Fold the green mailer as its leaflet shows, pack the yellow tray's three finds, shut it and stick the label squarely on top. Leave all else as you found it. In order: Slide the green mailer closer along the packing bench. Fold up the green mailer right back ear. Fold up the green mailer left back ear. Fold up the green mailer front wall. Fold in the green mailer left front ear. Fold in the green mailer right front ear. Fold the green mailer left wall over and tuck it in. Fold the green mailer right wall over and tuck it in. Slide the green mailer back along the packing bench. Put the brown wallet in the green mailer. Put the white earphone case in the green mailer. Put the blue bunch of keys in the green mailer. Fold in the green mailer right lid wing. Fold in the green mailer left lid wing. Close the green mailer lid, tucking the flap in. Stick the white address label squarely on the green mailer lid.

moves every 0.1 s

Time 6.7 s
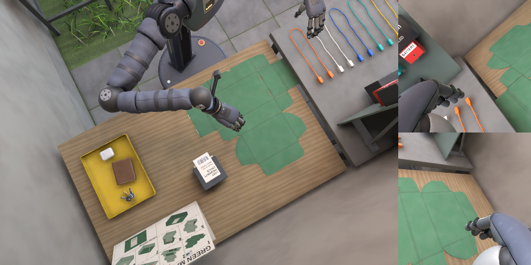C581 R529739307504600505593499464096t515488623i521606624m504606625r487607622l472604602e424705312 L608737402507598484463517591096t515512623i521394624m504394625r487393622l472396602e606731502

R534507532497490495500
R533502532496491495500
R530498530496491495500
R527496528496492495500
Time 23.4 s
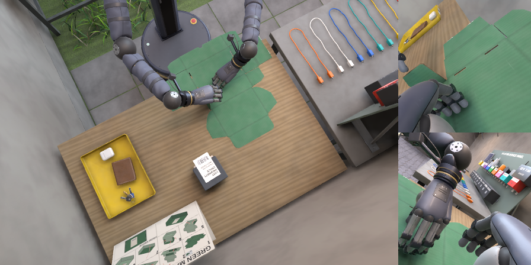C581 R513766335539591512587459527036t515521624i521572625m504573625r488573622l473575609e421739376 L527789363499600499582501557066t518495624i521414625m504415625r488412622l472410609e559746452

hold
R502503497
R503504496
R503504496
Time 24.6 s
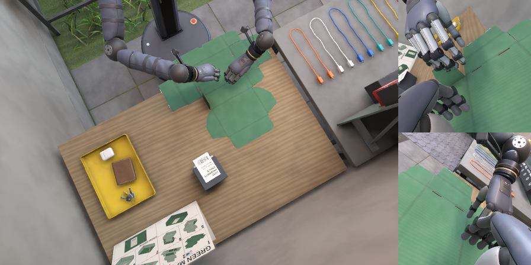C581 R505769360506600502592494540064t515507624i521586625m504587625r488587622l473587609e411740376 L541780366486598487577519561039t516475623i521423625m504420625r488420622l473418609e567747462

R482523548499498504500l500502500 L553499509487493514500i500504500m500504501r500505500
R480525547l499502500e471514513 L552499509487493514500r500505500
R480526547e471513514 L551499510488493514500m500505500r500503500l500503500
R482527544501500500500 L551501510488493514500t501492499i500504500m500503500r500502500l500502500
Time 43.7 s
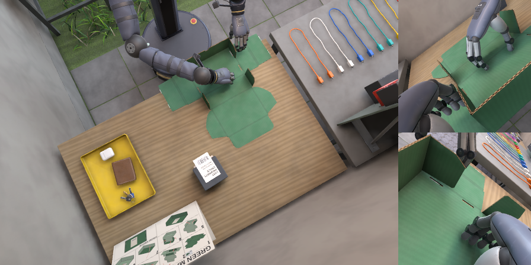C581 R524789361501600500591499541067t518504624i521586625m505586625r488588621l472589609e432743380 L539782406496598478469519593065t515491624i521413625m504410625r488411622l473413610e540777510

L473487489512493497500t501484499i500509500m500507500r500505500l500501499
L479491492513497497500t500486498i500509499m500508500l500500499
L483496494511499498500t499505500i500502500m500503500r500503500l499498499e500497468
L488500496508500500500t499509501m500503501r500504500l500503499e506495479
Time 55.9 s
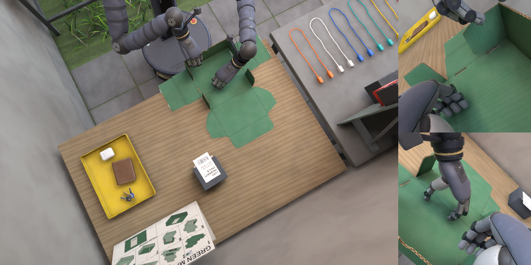C581 R494766379501600500561499421027t515526624i521568625m504569626r488569621l472571609e411762394 L526789363500600499582501557067t516496624i521415625m504414625r488413622l472411609e550752452

Rt500499500
R501503497
hold
hold
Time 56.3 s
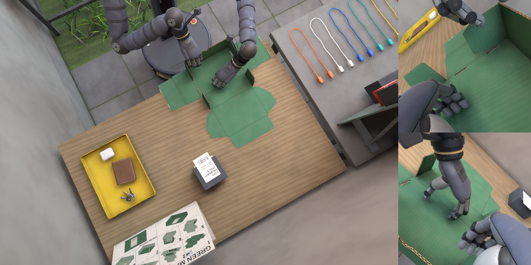C581 R494766379501600500561499421028t515525624i521569626m504568625r488569621l472571609e410762394 L526789363500600499582501557067t516496624i521415625m504414625r488413622l472411609e550752452

R502501498
hold
R502500492500493500500t500498500i500501500m500502500r500502500l500502500
R502498481499482499500
R502496473499474497500m500501500r500501500
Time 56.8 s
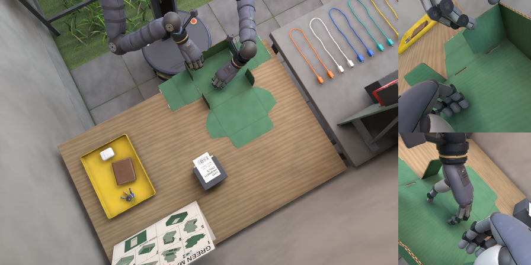C581 R494765375502600499573498432031t515524624i521570626m504570625r488571622l472572609e407760392 L526789363500600499582501557067t516496624i521415625m504414625r488413622l472411609e550752452

R502496470499471497500
R502496470498470496500 L503505503
R504496469498470496500 L503483502
R506497467499470496500 L499472502499494502500t500494500i500504500m500504500r500506500l500506500
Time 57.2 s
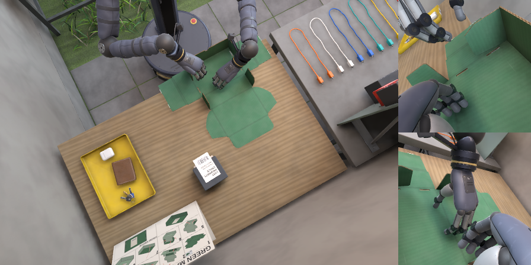C581 R496764362507600499595493470031t515524624i521570626m504570625r488571622l472573609e399753387 L527785363499600499582501558064t515493625i521414625m504414625r488413622l472411609e551752452

R508497466499471495500 L491478502498483501500t501488500i500508500m500506500
R510499464500471495500 L487495505500474501500t501481499i500511500m500507500e503513518
R511501468500476496500 L489501503500476501500t500501500i500501500m500500501l500501500e503510515
R507502482 L495502501t499505500i500498500m500501500
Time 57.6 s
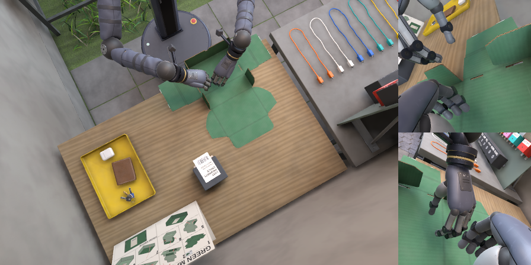C581 R500763348513599503599487506031t515524624i521570626m504570625r488571622l472573609e405746380 L522782364498600498560503580048t515483625i521422625m504419625r488419622l472417609e553756457

R502502496500497499500 L499501500500497500500
L499500501t500502500m500501500
hold
hold
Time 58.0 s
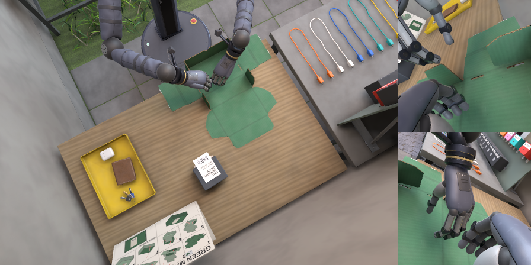C581 R500763348513599503599486507031t515524624i521570626m504570625r488571622l472573609e406746380 L522782365498600498559502580052t515487625i521420625m504420625r488419622l472417609e552756458

hold
R503500493500494499500 L498500502500495500500
R506500486499488498500 L495500504500489500500
R510502477500483497500 L492501504500483500500
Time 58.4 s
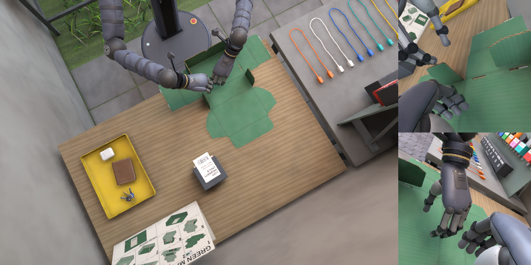C581 R502764344515599504597485518031t515524624i521570626m504570625r488571622l472573609e409744379 L521782366499600498550502586052t515487625i521420625m504420625r488419622l472417609e552757459

R513504470500480497500 L491501503500480500500e496507507
R513505469500480497500t500501500i500498499r500497500l500497500 L490501502500479500500e499504505
R511510475500483497500t500506499i500495499m500499500 L490502502500478499500e497504503
R508516480500486497500t500501500i500499500m500500501r500496500l500496500 L489502503500478500500e496503500
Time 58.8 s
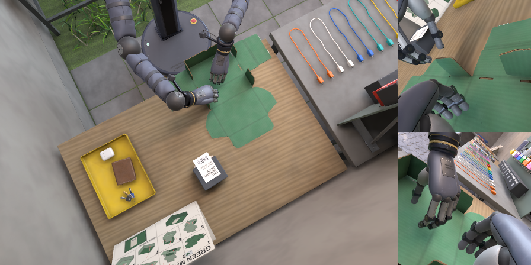C581 R507767333518598510588480544026t515527624i521566625m504570625r488568621l472570609e427734374 L517783366500600498521502598052t515487625i521420625m504420625r488419622l472417609e550760461

R505522487500491498500m500499500r500499500l500499500 L487502503500476500500e492504498
R501528495t500499500i500501500r500496500l500496500 L487504503500474500500
R499524499t500507499i500496499m500498499 L486509503500474500500
Rt500504500i500495500m500495500r500496500l500495500 L487515503500477500500
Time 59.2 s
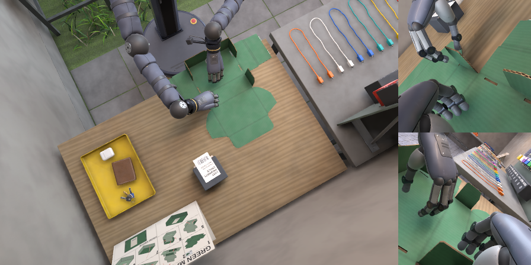C581 R508776331518598511585479548023t515529624i521565625m504568625r488564622l472566609e436730375 L511785368500600498484502599052t515487625i521420625m504420625r488419622l472417609e544763461

R499502500t500503500r500495500l501495500 L492520502500485500500
Rt500502501i500497501m500496501r500495500l501495500 L498524501
Ri500495500m500495500r500495500l500495500 L500518500
Rt500504500i500494500m500495500r500495500l500495500 L501519502501500499500
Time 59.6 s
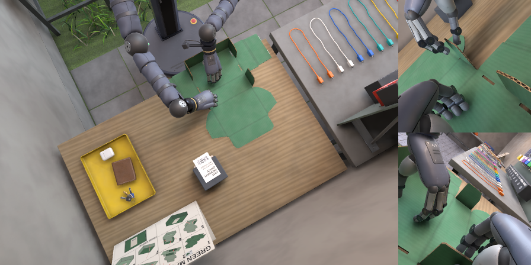C581 R508776332518598510585479548014t515531625i521560626m504562626r488558622l472559609e436730375 L510789368499600497475502597052t513487624i521420625m504420625r488419622l472417609e539766461

R501503497t500505500i500494500m500494500r500495500l500495500 Lt502499501
Rt500505500i500494500m500495500r500495500l500495500
Rt500505500i500494500m500494500r500496500l500496500 L502518501500500499500
Rt500505500i500495500m500494500r500497500 Lt503498501
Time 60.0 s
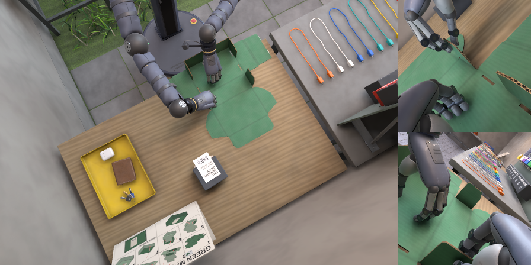C581 R508776331518598510585479548002t515537625i521553626m504555626r488552622l472554609e436730375 L510789368500600499475501597053t513488624i521420625m504420625r488419622l472417609e539765461

Rt500505500m500495500
Rt500507498i500495498m500499499r500496500l500496500 Lt504498501
R500501498499500500500t501514494i499491496m500498497
R498499501497501498500t502521491i499488495m500496497 Lt504497501
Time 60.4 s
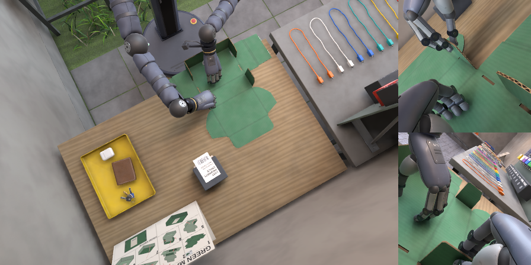C581 R508776331518598509585480548000t515539624i521552626m504553625r487549622l472550609e435731375 L510789368500600499475501597053t514488624i521420625m504420625r488419622l472417609e539765460

R495496507494502496500t502519492 Lt504497501
R491493514491502495500t502519492i499487495m501495498r500498499 Lt505496501m499499500
R488493520490502494500
R487496524492502495500
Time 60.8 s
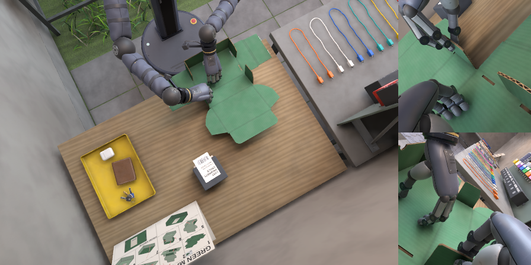C581 R504772337527596494585479548000t515539624i522551626m505553625r487549622l472549609e419742378 L510789367500600499475501597054t514489624i521420625m504420625r488419622l472417609e539765460

R485501526494502497500 Lt505495501
R485506527496501499500i498488495r501496498
R485511527498500502500 L501518502t505493501
R487518525499500506500
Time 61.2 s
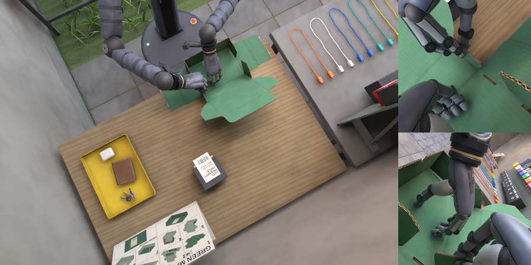C581 R498773348528595485585482549000t512538624i521550626m505552625r486552623l472549609e405750383 L510789368499600499475501597054t515488625i521420625m503419625r488419622l472417609e539765460

R489521520499500508500t506521492i499490496m499497499r503493497 Lt505493500
R492521514499500508500
R494520510500500507500
R496518505500500505500 Lt504493500
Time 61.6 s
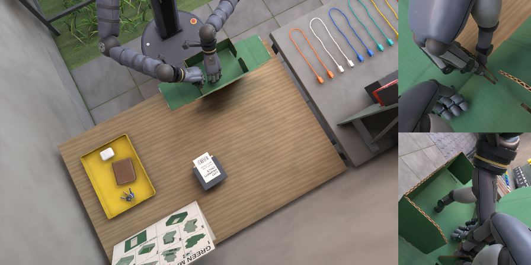C581 R495777354520596481586491550000t513539624i522551626m503552625r488552622l471549609e400751385 L510789368499600499475501597053t515488624i521420625m503419625r488419622l472417609e539765461

R498519502t506520492i498488494m501497498r501494497l501499500 Lm501500500
R501520501
R505520500502501503500i498488495l503496499
R508522498503501505500
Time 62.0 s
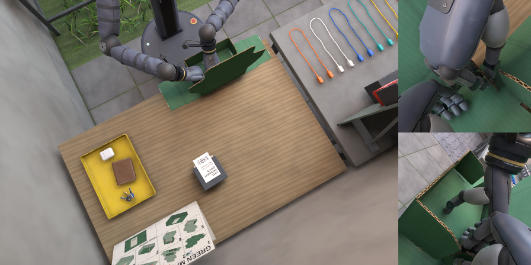C581 R496782357517597482586494550000t517541623i520554626m504552624r488549621l473548609e401753386 L510789368500600499475501597052t515487624i521420625m504419625r488419622l472417609e539766461

R509523497503501505500t503518493i499485494r500497499l501499499 Lt505494501
R506525496502500504500
R502525497t500515494i500483493l499501500
R500523497
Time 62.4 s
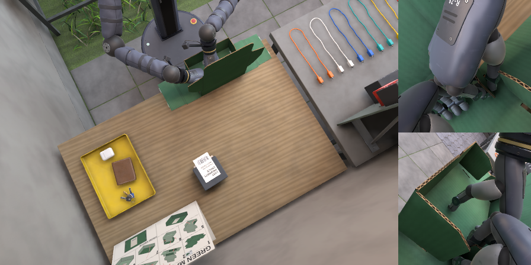C581 R498788357514597483587496550000t519541623i520554626m504551624r488547620l473548609e404754387 L510789368500600499475501597053t515487625i521420625m504419625r488419622l472417609e539765461

R500519497t498515494
R500516497t498517493i499486494m500497498
hold
Lt505494500
hold
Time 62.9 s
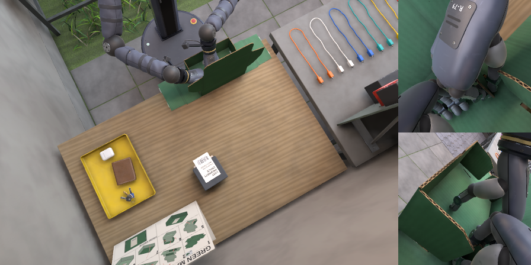C581 R498788357515597483587495550000t518541623i519554626m504551623r488547620l473548609e404754387 L510789368500600499475501597052t515486625i521420625m504419625r488419622l472417609e539765461

L501511499t502496500r500503500l500503500
L501489498t501493500i500503500m500501500
L502464497t501488499i500507500m500503500l500502500
L502444497t500485497i500509499m500505499e509481480
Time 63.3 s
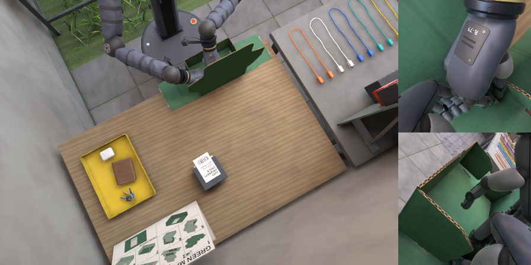C581 R498788357515598484587495550000t519541623i519554626m504551623r488547620l473548609e404755387 L510779368500600498475502597039t516477624i521425625m504421625r488421622l472420609e539764459

L506444503t499505500i500499500m500502500e516478482
L519458513497501499500e524487499
L533474524495502499500
L543489532494503499500
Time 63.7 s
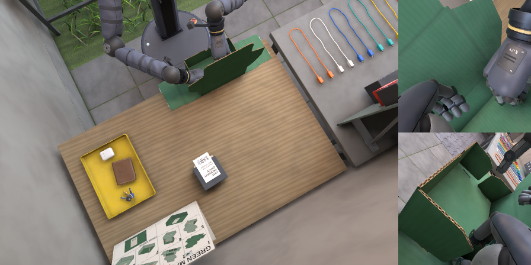C581 R498788357515597484587495550000t519541623i519554626m504551623r488547620l473548609e404755387 L519762376502600492477508597046t515483624i521422625m504423625r488421622l472420609e549759458

L547498535494504499500
L548502536494504499500
L547502536493503499500
L547503536493503499500
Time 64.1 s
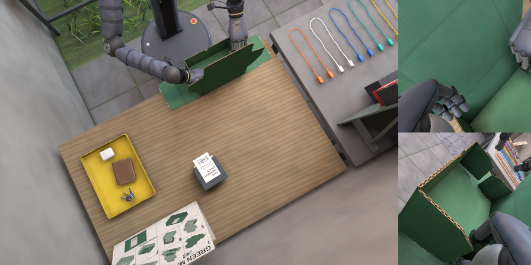C581 R498788357515598484587495550000t519541623i519554626m504551623r488547620l473548609e404754387 L539762392503598481482519597047t515484624i521422625m504423625r488421622l472420609e563761482

L547503536493503499500
L548503536493504499500
L546506536493503499500
L539513535491502499500
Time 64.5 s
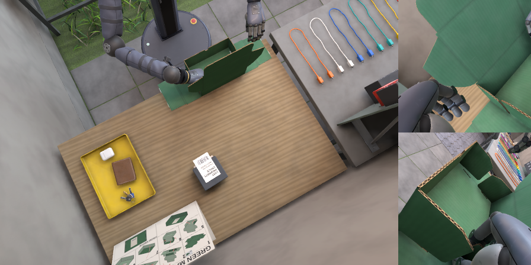C581 R498788357515598484587495550000t519541623i519554626m504551623r488547620l473548609e404754387 L558763408504595470487530594047t515484624i521422625m504423625r488421622l472420609e573754514

L531521534489501498500
L523527532488501498500
L517533530487501498500
L512531525489500499500
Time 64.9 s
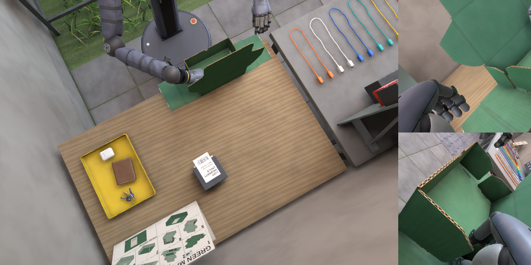C581 R498788357515597484587495550000t519541623i519554626m504551623r488547620l473548609e404754387 L567774422506588453490547587047t515484624i521422625m504423625r488421622l472420609e568744543

L506519513
L502507502
L501502497500500500500
hold
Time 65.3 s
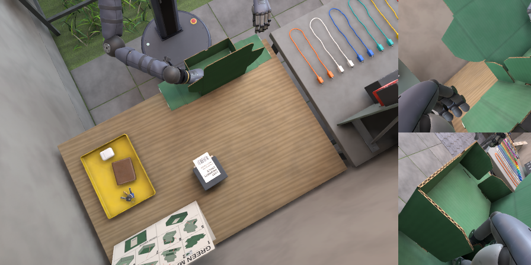C581 R498788357515598484587495550000t519541623i519554626m504551623r488547620l473548609e404754387 L568776424506586450490550586047t515484624i521422625m504423625r488421622l472420609e565743548

hold
Rt499520491i501484494m500496499 L499516496501500500500
Rt500526487i501481492m500495498r500499500 L498531494
Rt500527487i500480492 L499538495
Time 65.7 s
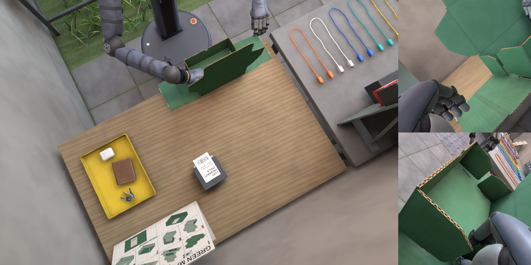C581 R498788357515597484587495550000t519542623i519554626m504551624r488547621l473548609e404754387 L567784423506587450490550586047t515484624i521422625m504423625r488421622l472420609e563747547

Ri500480491 L501535494
Rr500498499 L508523485
L514506475t500503500i500497500m500497500r500498500l500497500
L510482478
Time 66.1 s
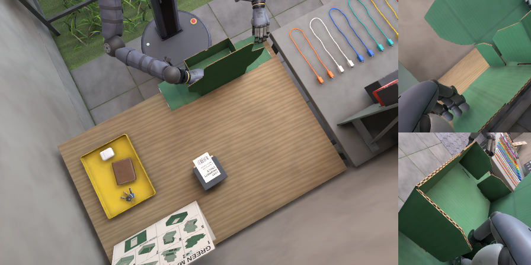C581 R498788357515597483587495550000t520542623i520554626m504550624r487546620l473548609e404754387 L571791417506587450490550586050t515485624i521421625m504421625r488420622l472418609e563751541

L502463487t500504500i500496500m500496500r500496500l500496500
L493452490t500503500i500497500m500497500l500497500
L487450487501499500500t500504500i500496500m500496500r500496500l500496500
L480452483501496500500t500504500m500496500r500496500
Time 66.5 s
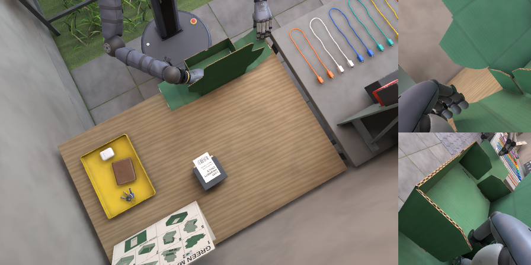C581 R498788357515597483587495550000t520542623i520554626m504550624r487546620l473548609e404754387 L567771413507587451489549586061t515492624i521416625m504416625r488416622l472413609e568750537

R497515498 L476456481500492500500t500504500i500496500m500496500r500496500l500497500
R497509498 L473464479500485500500t500504500i500496500m500496500r500496500l500497499
R498504498 L472471478500479500500t500504500i500495500m500496500r500496500l501497499
R498503498 L473478479500475500500t501504500i500496500m500496500r500496500l501497499
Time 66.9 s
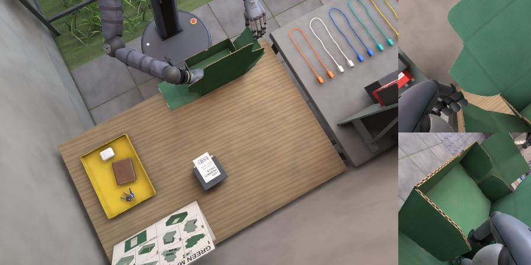C581 R498788357514598484587496550000t520542623i521555626m503551624r487546620l473548609e404754387 L558757406516587453472550582071t514498624i521412625m504412625r488412622l473411609e558766517

L476487483500475500500e458530436
L487510492500488500500t502500500
L498535499499504499500t506497501
R501508501 L505552503499511499500t508496501
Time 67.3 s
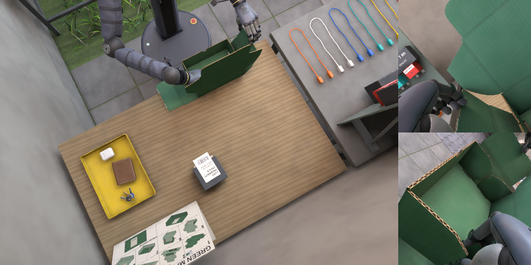C581 R497788356514598484587496549000t520542623i521555626m504549623r488545620l473548609e404754387 L553762402524586455461551577076t514500624i521409625m504409625r487409622l473408608e549773508

R502511502 L503552502499510500500t507496501
R500515501 L491531496500506501500t501498500
R500518501 L481508489501503500500t498499500
R500519500 L479495484500503500500i499502500
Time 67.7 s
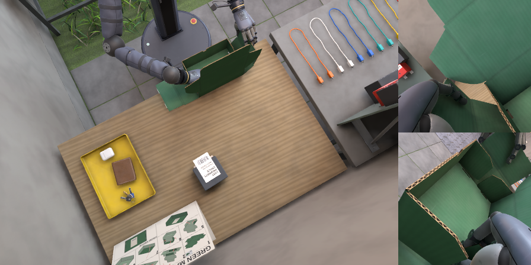C581 R498788356515597483587496549000t520541624i520553626m504548623r488545620l473548609e404754387 L550770401521585452466553578075t511498624i521409625m500408625r487409622l473408608e547773516

L476494479500507499500m503502501
R499520500 L479500476502517498500t506498501
L485504476503526495500t508498501m506503501e547475492
Rt498532485 L489508478504533493500t508497501m508503501
